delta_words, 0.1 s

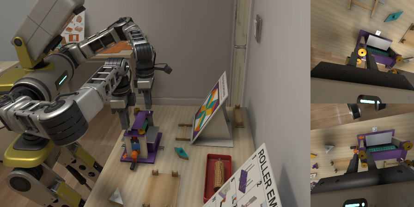R -145 494 756, 0 100 0, 11 0 99, 24. L -68 495 884, 0 100 0, -11 0 -99, 24. Base. Camera 1456, -4 49 87, 100 8 0

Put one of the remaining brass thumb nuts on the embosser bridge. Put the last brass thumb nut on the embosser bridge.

R down 3 tipaway 0 close 24 L down 2 tipaway 0 close 24
